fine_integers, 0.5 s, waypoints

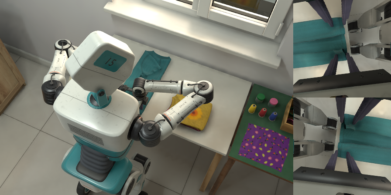R 275 -67 16, 0 5 -100, 100 1 0, 34. L 278 66 16, 0 -6 -100, -100 -1 0, 34. Base. Camera -466 -485 1541, 47 23 -85, 43 -90 -1
27521,-6669,1637,-21876,-22064,-632,3449,27754,6647,1631,21989,-21865,689,3438,0,0,0

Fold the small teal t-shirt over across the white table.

27867,-6659,1352,-21834,-22013,-583,2450,28131,6653,1455,22025,-21916,544,2441,0,-2,-1
